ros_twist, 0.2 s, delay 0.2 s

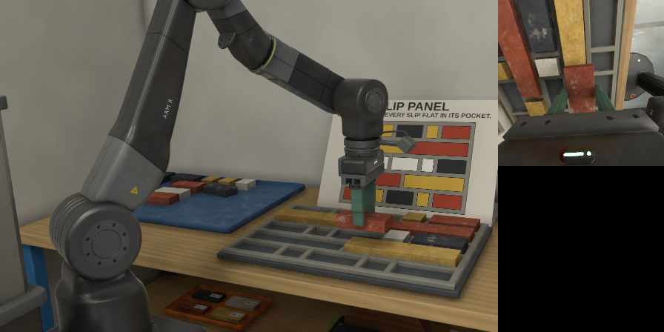R 471 -294 96, 0 0 -100, -100 1 0, 50. Base. Camera -540 -657 440, 83 51 -22, 51 -86 -6

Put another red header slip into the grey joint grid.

twist: {linear: {x: -0.092, y: -0.202, z: -0.035}, angular: {x: 0.00, y: 0.00, z: 0.00}}
gripper: {position: 0.040}
cmd_vel: {linear: {x: 0.000, y: 0.000}, angular: {z: 0.00}}
